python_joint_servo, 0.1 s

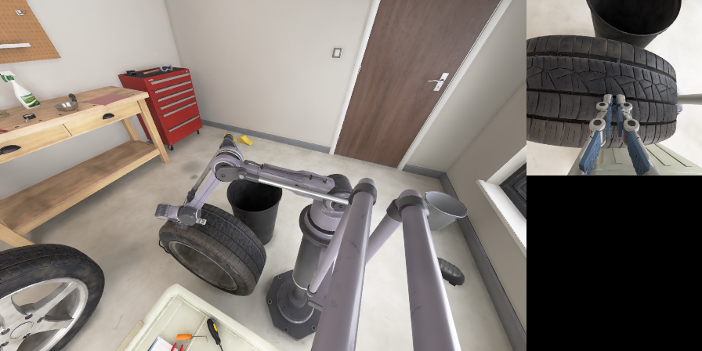R joints -20 75 144 -27 103 -81, 522 77 682, -6 -50 -86, -99 -10 12, 5. Camera 36 403 1396, 33 -69 -64, -90 -43 0
arm.servo_j([-0.349, 1.312, 2.515, -0.480, 1.798, -1.410])
arm.gripper.move(0.005)

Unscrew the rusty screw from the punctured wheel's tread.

arm.servo_j([-0.361, 1.316, 2.572, -0.500, 1.738, -1.495])
arm.gripper.move(0.000)
